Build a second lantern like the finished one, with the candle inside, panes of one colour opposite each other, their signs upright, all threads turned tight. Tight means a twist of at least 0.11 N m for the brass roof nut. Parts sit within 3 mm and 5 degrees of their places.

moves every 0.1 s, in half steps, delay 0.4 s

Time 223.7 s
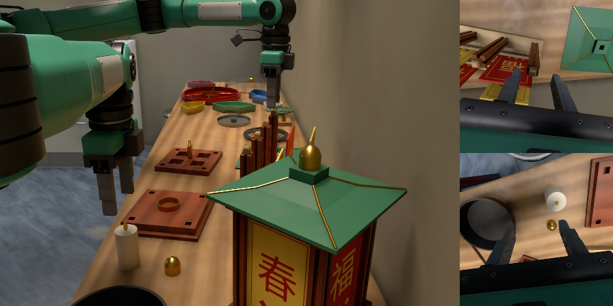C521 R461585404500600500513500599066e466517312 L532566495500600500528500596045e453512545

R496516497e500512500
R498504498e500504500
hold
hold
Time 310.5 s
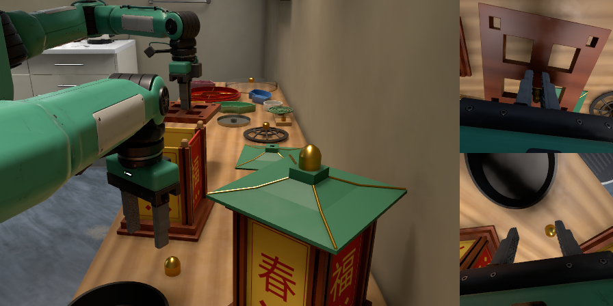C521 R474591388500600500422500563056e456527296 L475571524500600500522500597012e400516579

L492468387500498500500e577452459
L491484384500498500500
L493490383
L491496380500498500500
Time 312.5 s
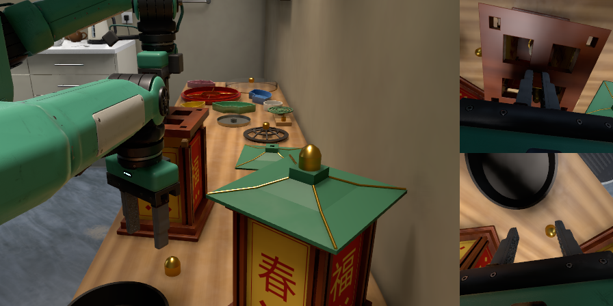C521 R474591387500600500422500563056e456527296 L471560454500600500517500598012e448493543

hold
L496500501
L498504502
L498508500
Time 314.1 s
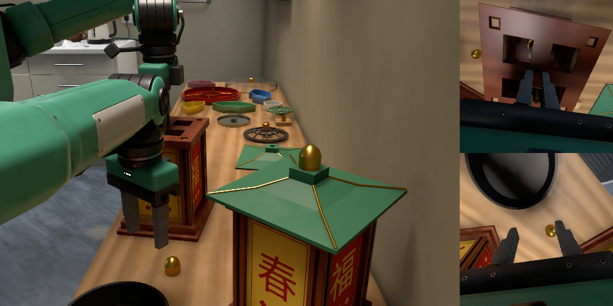C521 R474591387500600500422500563056e456527296 L471566454500600500517500598012e450497544

hold
hold
hold
L498496500
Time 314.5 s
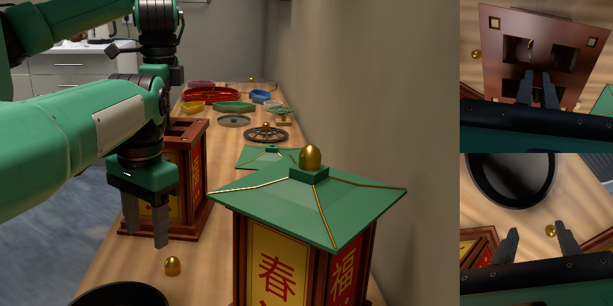C521 R474591387500600500422500563056e456527296 L471566454500600500517500599012e450497543

hold
hold
hold
L498498500500500500522
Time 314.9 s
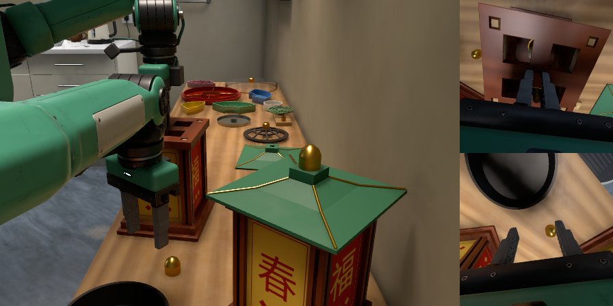C521 R474591387500600500422500563056e456527296 L471566454500600500517500598012e450497543

hold
hold
hold
hold
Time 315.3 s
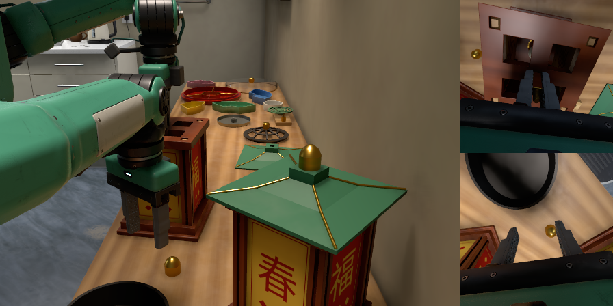C521 R474591387500600500422500563056e456527296 L471566454500600500517500598013e450497543

L498478502
L499450504
L514428515
L535422529500500498532
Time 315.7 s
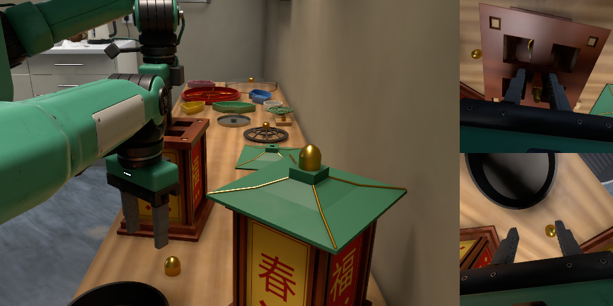C521 R474591387500600500422500563056e456527296 L471566454500600500517500598034e450497543

L566444549e481492517
L591478568e484508521
L597514581
L594532588500498500500
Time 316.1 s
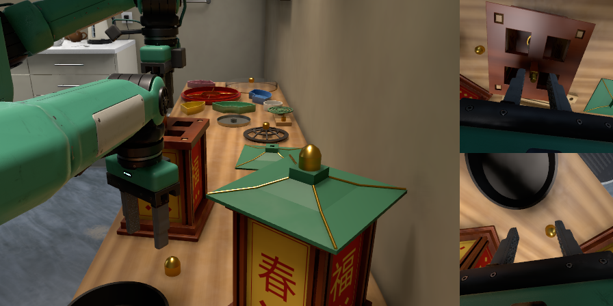C521 R474591387500600501422500563056e456527296 L475553457500600500517500598037e446493545

L580548594
L569558600e482540533
L561566603500500498500e482540529
L556568604e485540526
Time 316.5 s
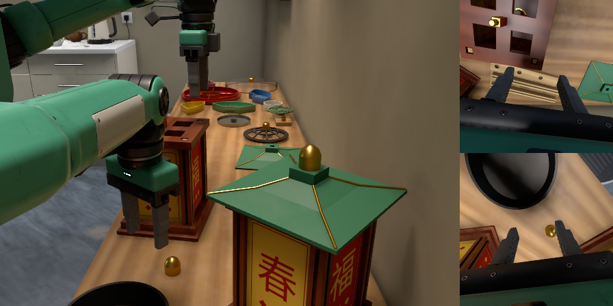C521 R474591387500600500422500563056e456527296 L494554472500600500517500599066e443497550

L555570601e488538520
L555570601
L555570601
L555566601
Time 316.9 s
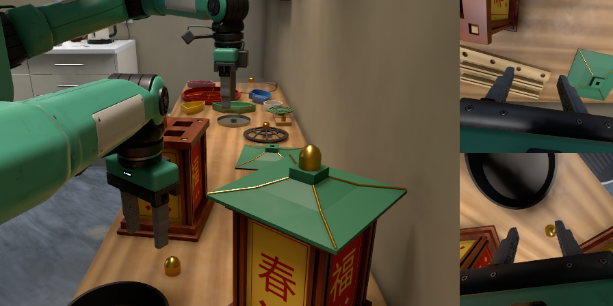C521 R474591388500600500422500563056e456527296 L507565490500600500517500599066e440503555

L555568601e509532498
L555568601e516532491
L555566599e523536484
L555566598e529538477
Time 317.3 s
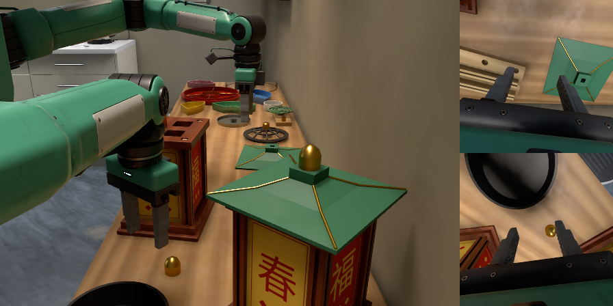C521 R474591388500600500422500563056e456527296 L520581514499600500517501599066e438513559

L546564582
L534560561
L518548534
L508536512
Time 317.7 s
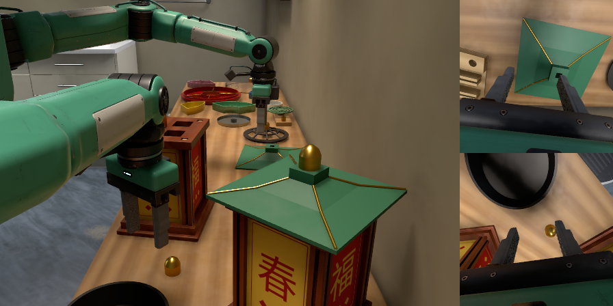C521 R474591388500600500422500563056e456527296 L531596535499600500517501599066e442520557

L502518500
L499506496500498498500
L499498496
hold
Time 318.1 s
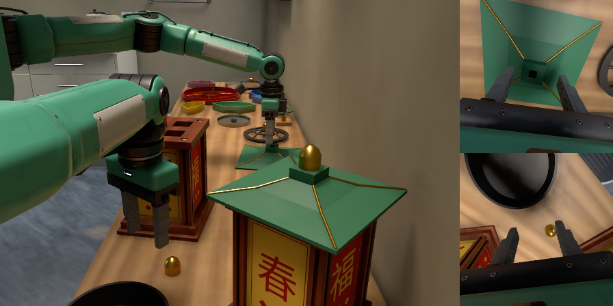C521 R474591388500600500422500563056e456527296 L536607544500600500517501599066e446526554

hold
hold
L498496498
L499496496
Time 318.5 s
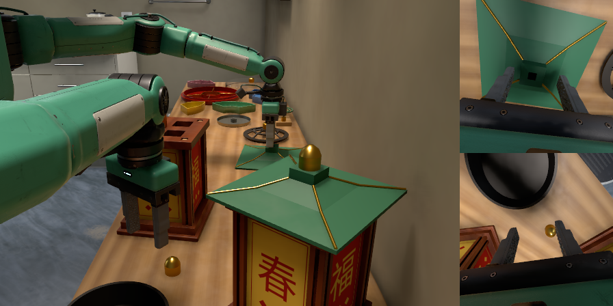C521 R474591388500600500422500563056e456527296 L536608544500600500516500599066e446527554

hold
hold
L496496497
hold
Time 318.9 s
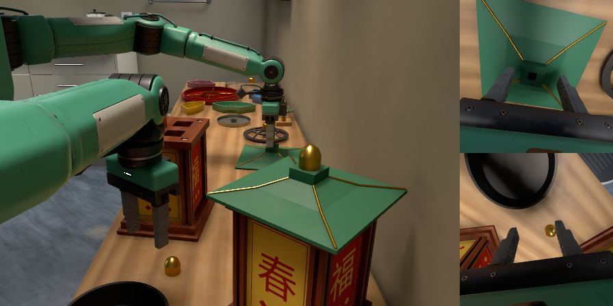C521 R474591388500600500422500563056e456527296 L536608544500600500516500599066e446527554

L498502498502502500500
L503514492
L506522489500504500500
L503520492500502500500
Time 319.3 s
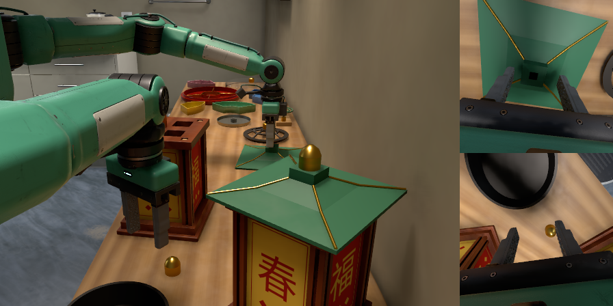C521 R474591388500600500422500563056e456527296 L536608544500600500516500599066e446527554

L498514498500500500462
L496508499
hold
hold
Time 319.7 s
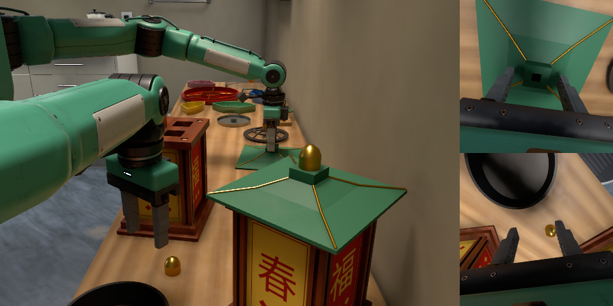C521 R474591388500600500422500563056e456527296 L538612542500600500518500598066e448529552

hold
hold
L498466498
L497430495e499466504
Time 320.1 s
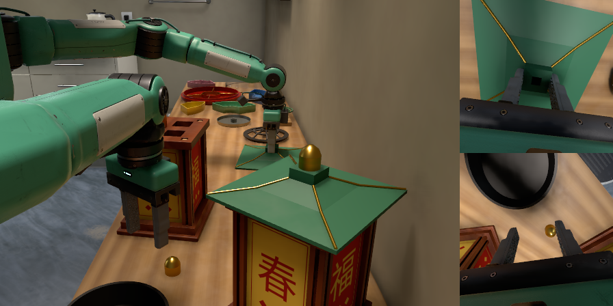C521 R474591388500600500422500563056e456527296 L537613542500600500517500598038e448530552

L493390484e492448509
L485370469e488442510
L478364451e486444510
L471372436e484444507
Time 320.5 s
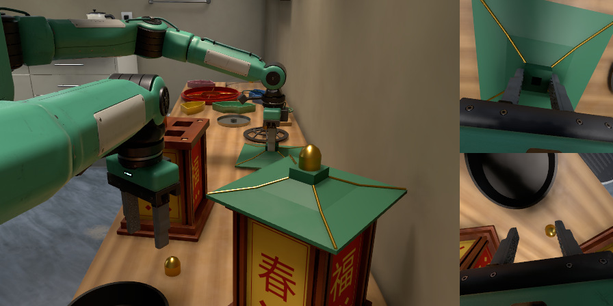C521 R474591388500600500422500563056e456526296 L537607542500600500517500598038e447526553

L464388420e494452501
L462404408e497458495
L459414401e502462490
L456420394e504462487
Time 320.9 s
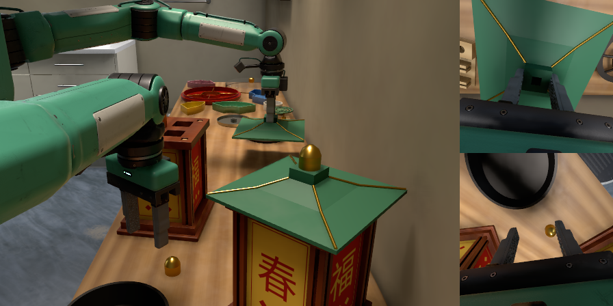C521 R474591388500600500422500563056e456527296 L534581534501600500517500598038e443514556

L453422390e509462481
L451420387e515460474
L451420387e518460469
L454420386e521460463
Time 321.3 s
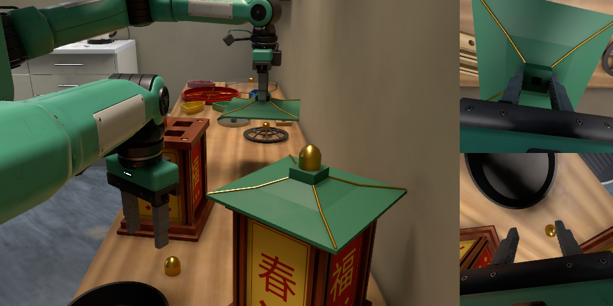C521 R474591388500600500422500563056e456527296 L526564514500600501517499599038e441506556

L451422387e524458458
L447424387e522456455
L432436392e517458460
L416450401e510464469
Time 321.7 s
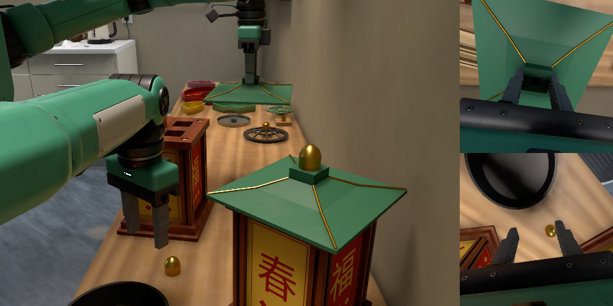C521 R474591388500600500422500563056e456527296 L517548492500600501517499599038e443497551

L401472417e501472482
L394492434e495482493
L388506445e492486501
L387514451e494490501
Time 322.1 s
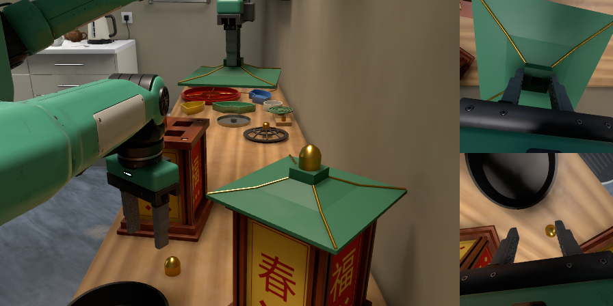C521 R474591387500600500422500563056e456527296 L503535470501600501517499599038e446488544

L402522460500500502500e498494498
L424530470e503500496
L456532484
L483528493
